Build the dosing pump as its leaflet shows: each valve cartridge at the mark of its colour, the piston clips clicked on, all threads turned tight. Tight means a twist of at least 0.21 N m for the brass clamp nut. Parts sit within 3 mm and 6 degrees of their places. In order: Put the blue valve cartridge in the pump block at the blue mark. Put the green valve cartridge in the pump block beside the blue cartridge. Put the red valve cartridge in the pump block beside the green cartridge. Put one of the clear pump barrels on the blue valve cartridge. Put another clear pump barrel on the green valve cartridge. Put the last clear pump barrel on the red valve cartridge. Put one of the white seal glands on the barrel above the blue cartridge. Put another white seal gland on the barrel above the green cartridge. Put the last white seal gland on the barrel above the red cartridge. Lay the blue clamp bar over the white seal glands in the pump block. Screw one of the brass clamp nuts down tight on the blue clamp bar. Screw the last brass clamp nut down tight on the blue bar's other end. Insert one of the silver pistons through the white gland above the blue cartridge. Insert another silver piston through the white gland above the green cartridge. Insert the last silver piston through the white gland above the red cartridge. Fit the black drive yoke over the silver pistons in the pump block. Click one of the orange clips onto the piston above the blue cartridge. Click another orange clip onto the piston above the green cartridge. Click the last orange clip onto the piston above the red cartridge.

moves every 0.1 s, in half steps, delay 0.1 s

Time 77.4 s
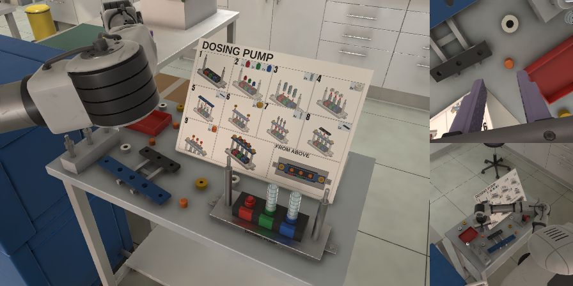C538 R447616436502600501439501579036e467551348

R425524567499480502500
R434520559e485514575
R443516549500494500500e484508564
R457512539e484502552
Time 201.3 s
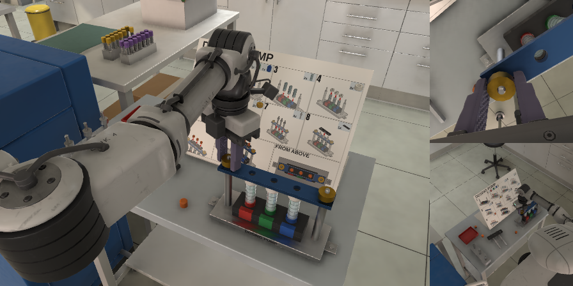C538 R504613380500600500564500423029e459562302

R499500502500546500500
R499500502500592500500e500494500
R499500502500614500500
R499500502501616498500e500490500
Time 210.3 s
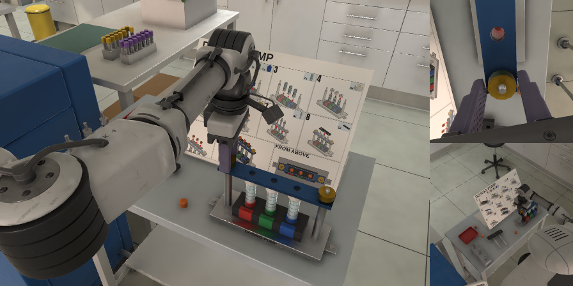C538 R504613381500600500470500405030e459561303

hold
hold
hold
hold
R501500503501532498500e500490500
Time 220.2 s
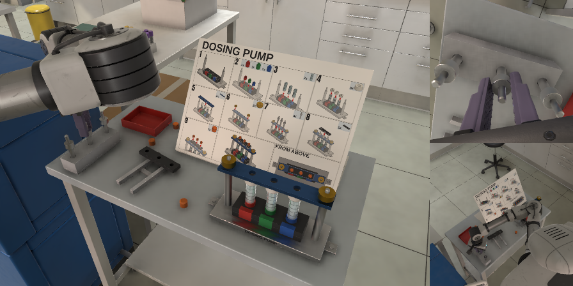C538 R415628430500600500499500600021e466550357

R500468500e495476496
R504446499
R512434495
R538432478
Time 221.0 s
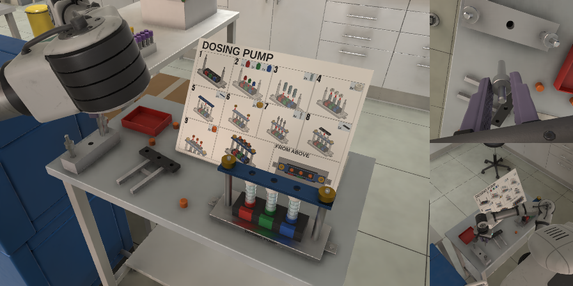C538 R432607420500600500499500600021e465542336

R596464446e489498415
R596466446e485500420
R597468444e483502428
R597470444e482502436
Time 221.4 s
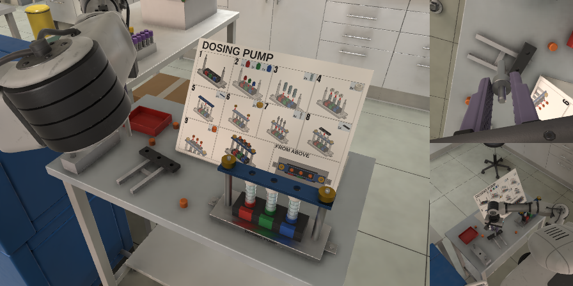C538 R452600409500600500499500600021e462542319

R596470446e483502447
R597472444e483502453
R597474444e485502460
R599474445e487502467
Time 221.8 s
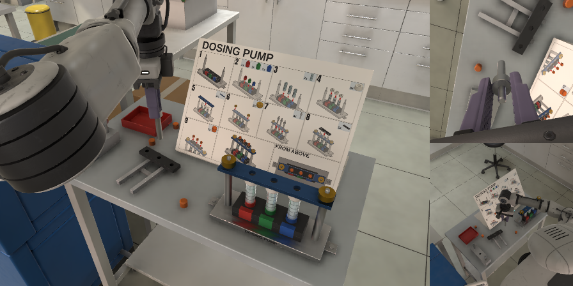C538 R472594398500600500499500600021e459543308

R599476445498498499500e489500476
R599480445e493502483
R599482445e495504488
R600484447e499504496
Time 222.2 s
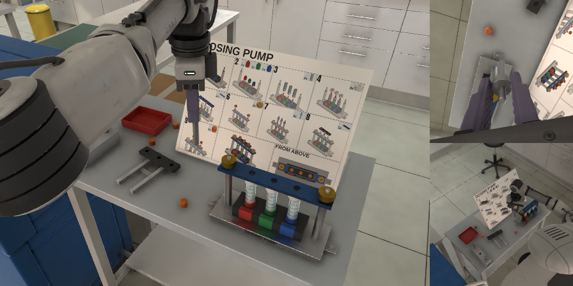C538 R492589387500600500498500600021e457543304

R601486445e503506503
R601488445e507504511
R600492447500500500500e509502518
R602494448e513502525
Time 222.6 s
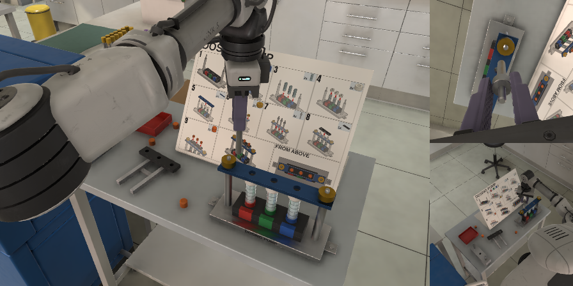C538 R513587375499600500498500600021e458544306

R599496451e515504532
R589502456e517506534
R574506464498500499500e514506536
R551512476
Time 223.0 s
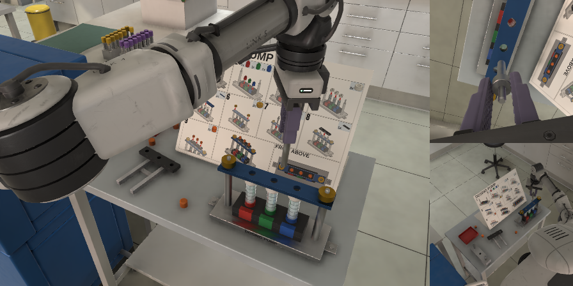C538 R532587366499600501498499600021e461546313

R531518487
R514516496
hold
hold
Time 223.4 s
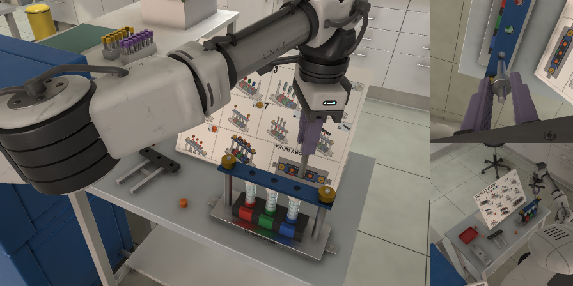C538 R536590364499600500498500600021e462547315

hold
R500498500
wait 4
R499498502
hold
hold
hold
R499510497
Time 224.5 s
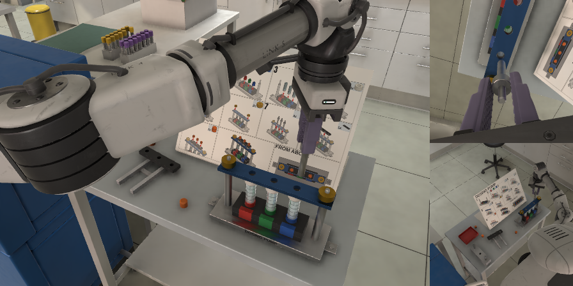C538 R536589365500600500498500600021e462547315

R497520497
R497528497
R498528499
R500526500
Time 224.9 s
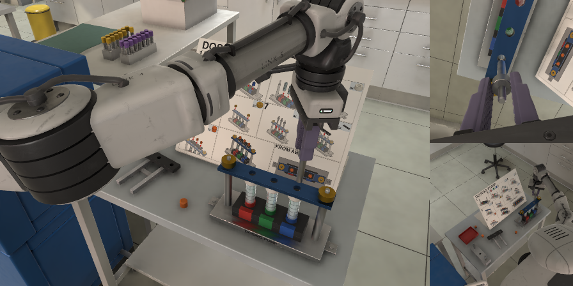C538 R535593364500600500498500600021e462549313

R500520500
R500518500
R498518499
R500518500
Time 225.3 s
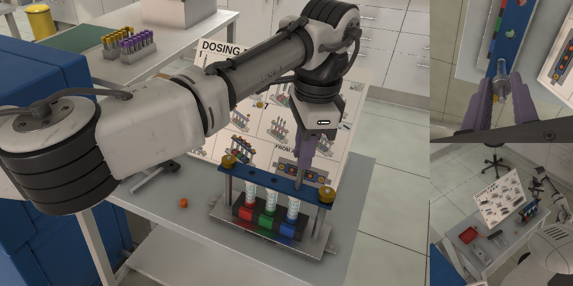C538 R535598364500600500498500600021e462552313

R500516500
R500510500
hold
hold
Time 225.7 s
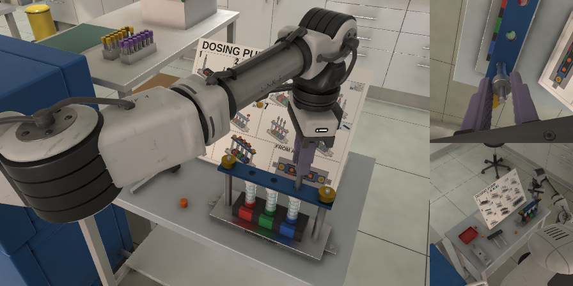C538 R535601364500600500498500600021e462554312

hold
R500512500e499498497
R500526500
R500536500
R500540500
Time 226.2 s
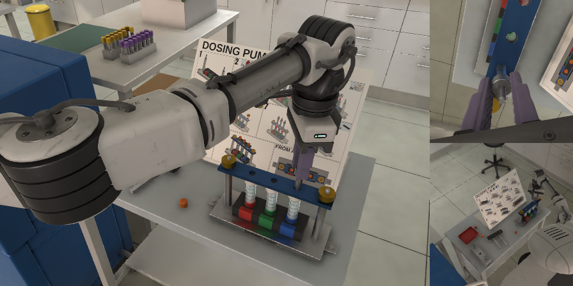C538 R535605364500600500498500600021e463555312

R500538500
R500530500
R500520500
R499514502501500498510
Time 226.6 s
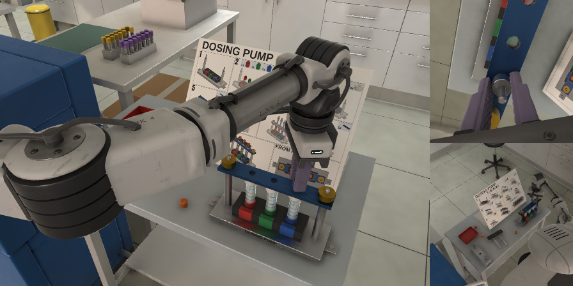C538 R535612364500600500498500600021e463559311

R499508502
R499508502
hold
hold
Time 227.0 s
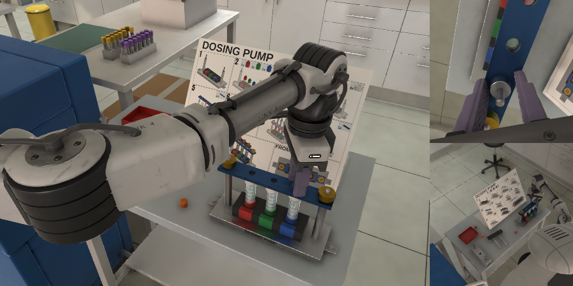C538 R535613364500600500498500600031e463559310

hold
hold
hold
R501484498
R500466500500500500507
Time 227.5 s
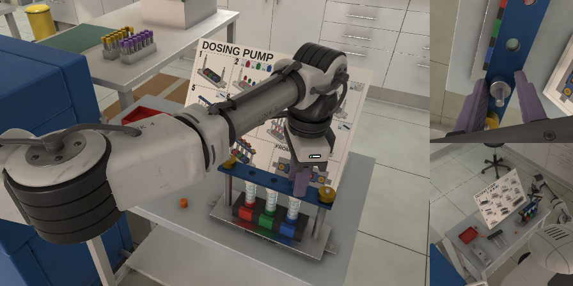C538 R535613364500600500498500600031e463559310

R497448501e500466506
R489442509
R462452528
R433470548
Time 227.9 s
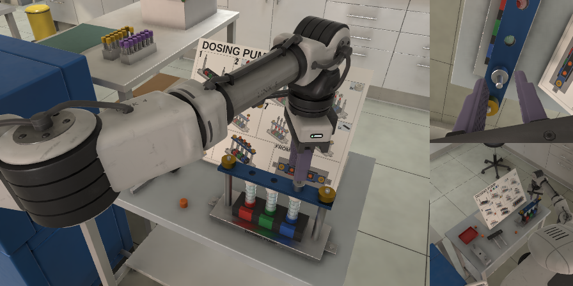C538 R534602365500600500498500600035e462554311

R414488561e489488480
R411496565e493488487
R409502566e496492492
R410504567e498494499
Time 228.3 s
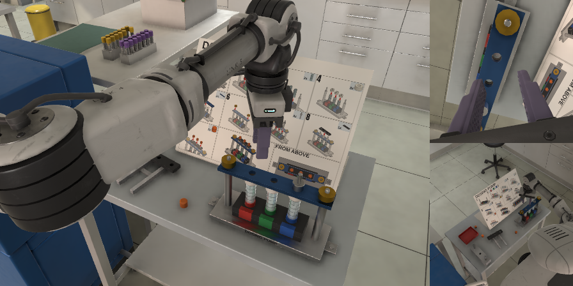C538 R516600378501600500498500600038e460551307

R409506566e503498505
R409508566e505498512
R411510565e507498517
R411512565e508498521
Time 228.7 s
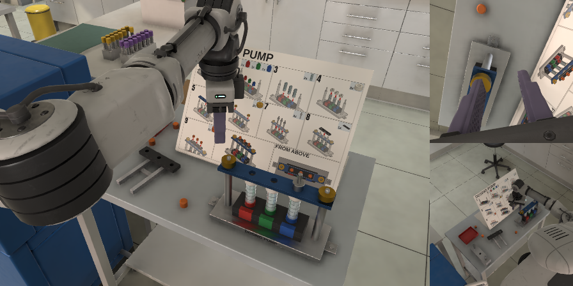C538 R497601391500600499498501600038e460550308

R411512565e510498528
R409512564502502501500e512498535
R409512564e513498540
R409512564e514498548
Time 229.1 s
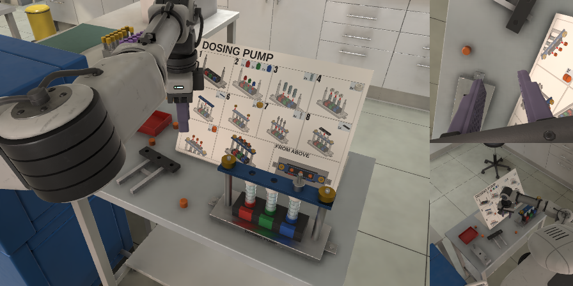C538 R479604404500600500499500600038e463549314

R411514565e515500555
R411514565e515498561
R411512565e513498567
R409512564e511498572
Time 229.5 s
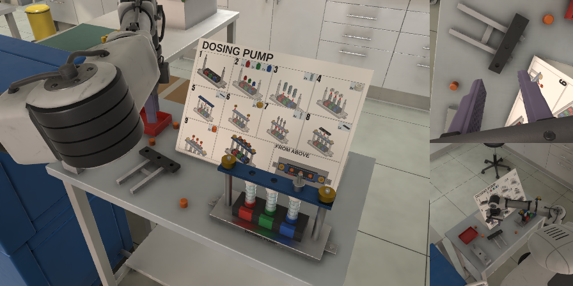C538 R460607417500600500499500600038e465549325

R411512565e507498578
R412512563e504498583
R412512563e499496584
R415510560
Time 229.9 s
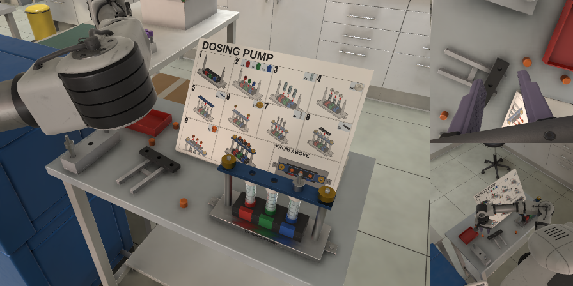C538 R442609430500600500499500600038e467548341

R423508554
R436508545
R451508535
R465506525
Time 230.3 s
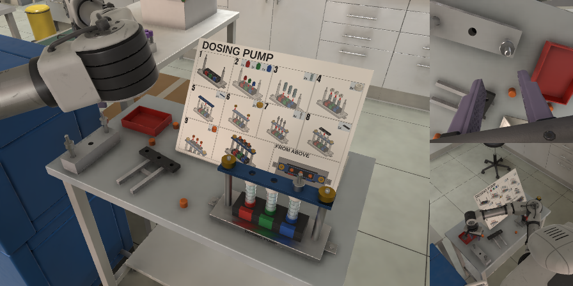C538 R426611441500600499499501600038e465549360

R481502513
R492500504
hold
R500500500
R500502500
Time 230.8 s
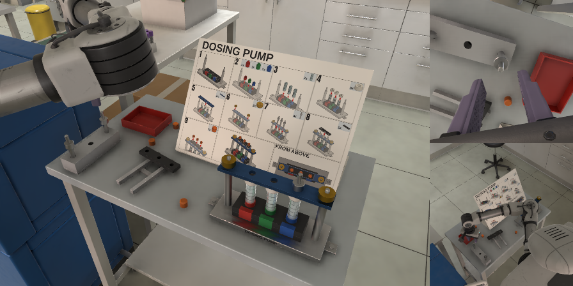C538 R423612443500600500499500600038e465549363

R498514499e499500502
R496530499e501506503
R498542499501498498500
R497548501
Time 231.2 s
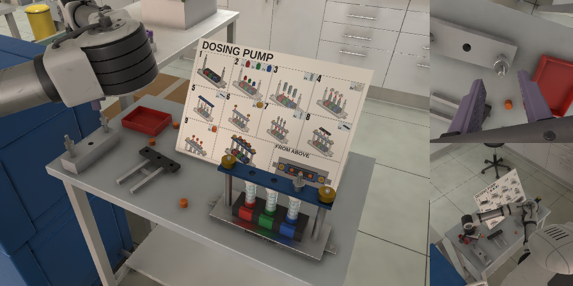C538 R423617443500600500499500600038e465550363

R498546499
R498542499
R500534500
R500524500500500500475
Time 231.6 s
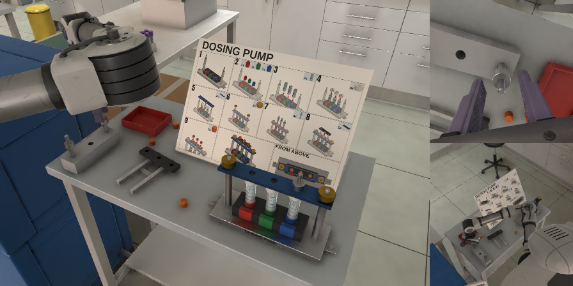C538 R422625443500600500498500600038e465554364

R500514500
R500508500
hold
hold
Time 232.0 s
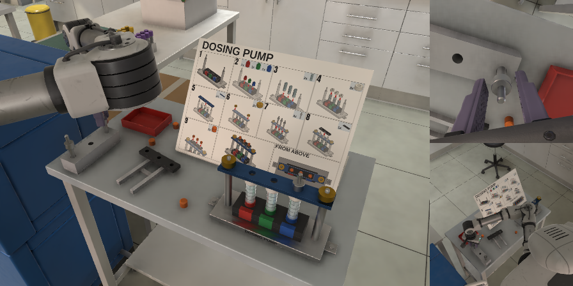C538 R423628443500600500498500600022e465557365

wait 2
R500500500502500501491
hold
R500500500500500500500
hold
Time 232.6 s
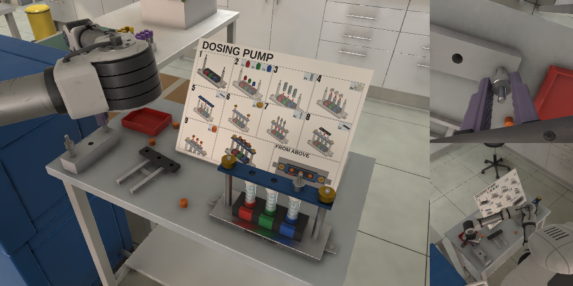C538 R423628443500600501498499600021e466557364

R500498500
R500484500e498486499
R500468500e496474501
R503446499
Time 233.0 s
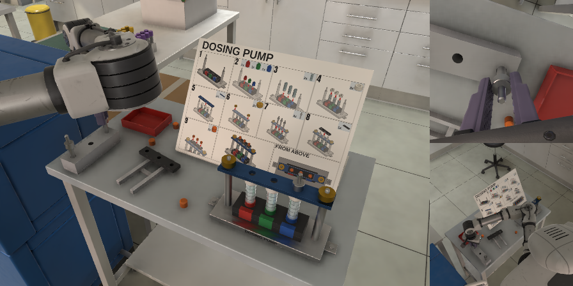C538 R423627443500600500498500600021e465556364

R513434493
R539434474
R568442456
R584452444e508480414
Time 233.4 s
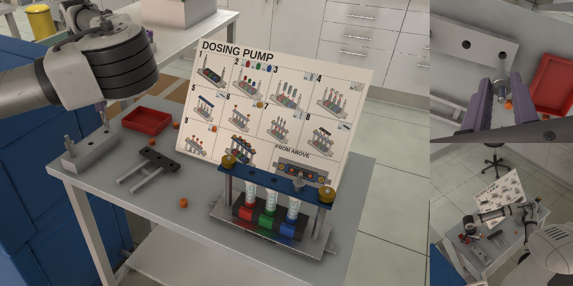C538 R426615441500600500498500600021e465550360

R590456440e504482413
R590460438498500499500e499486414
R590462438e496490417
R591464436e493492422
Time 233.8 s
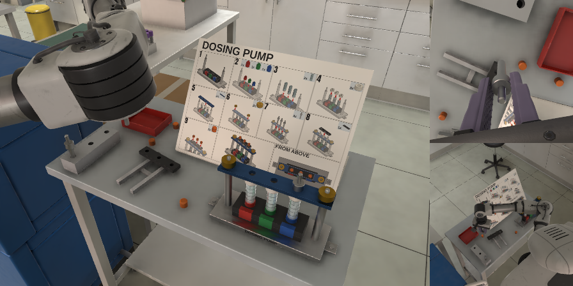C538 R444605429500600500498500600021e467546341

R591464434e489494426
R590466433e488496431
R590468433e486496437
R590470433e486498443
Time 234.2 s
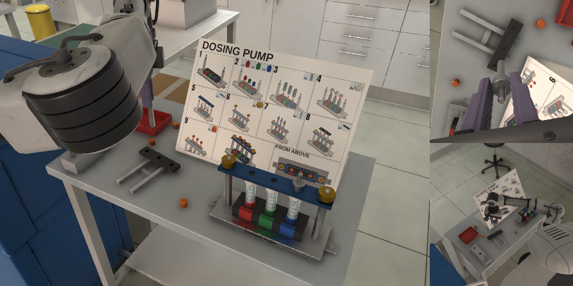C538 R465597414500600500498500600021e464545322

R590472433e486498450
R590476432497502501500e486500456
R590478432e486500462
R592480432e487500467
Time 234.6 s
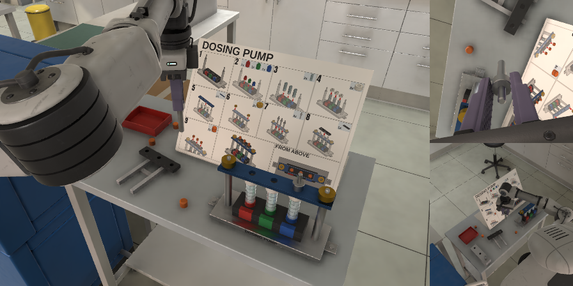C538 R483591400499600500499500600021e461545313

R592482432e490500472
R593484430e492500479
R593488430e494502486
R592490432e498502493
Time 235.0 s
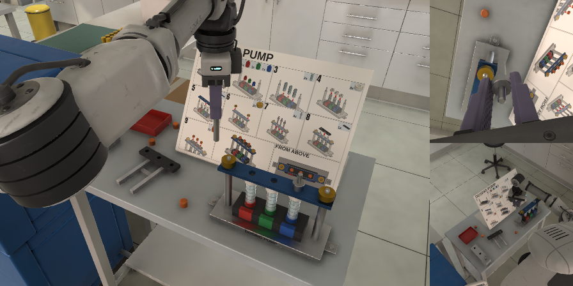C538 R500588388499600500498500600021e460545309

R589492435e500502500
R581498441e503502505
R568504450e504506508
R548510467e505508506
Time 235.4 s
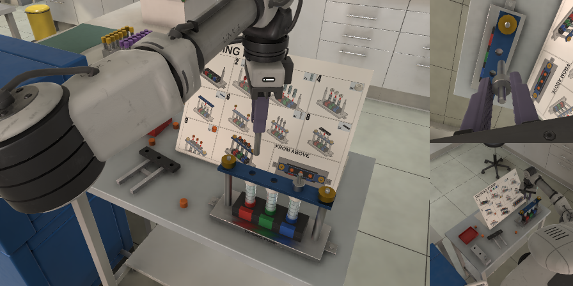C538 R520587373500600500499500600021e460547309

R529516482e503510503
R513512493e502506501
Re500502500
R500500500
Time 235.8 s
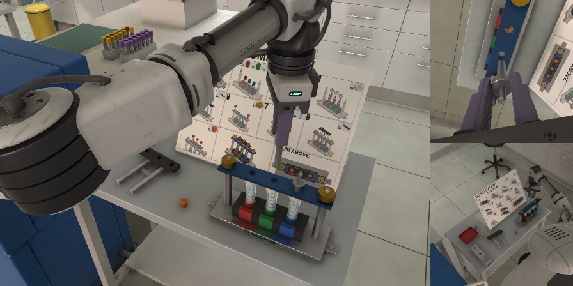C538 R526589369500600500499500600021e460548309

hold
hold
R497510501
R497520501
R497528501
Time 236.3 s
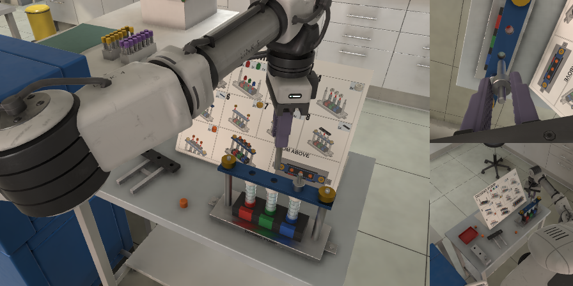C538 R525591370500600500499500600021e460549309

R498528499
R498524499
R498520499
R500518500
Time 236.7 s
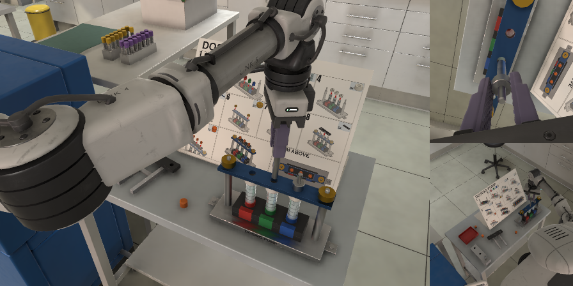C538 R525596370500600500499500600021e461551308

R500518500
R500518500
R500516500
R500510500e500498500
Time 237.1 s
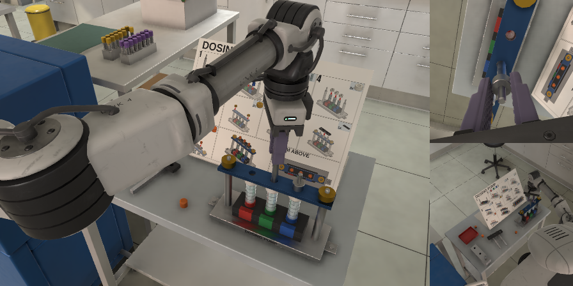C538 R525600370500600499499501600021e461554307

hold
hold
hold
R500512500
R500526500
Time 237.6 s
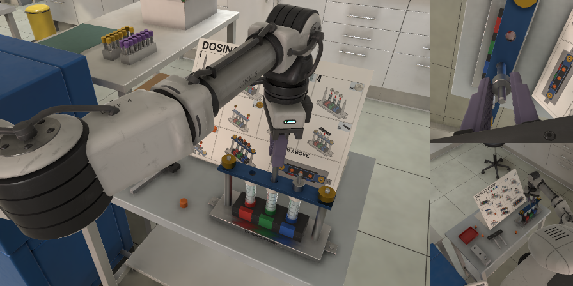C538 R525601370500600500499500600021e461554307

R500536500
R500540500
R500538500
R498532499
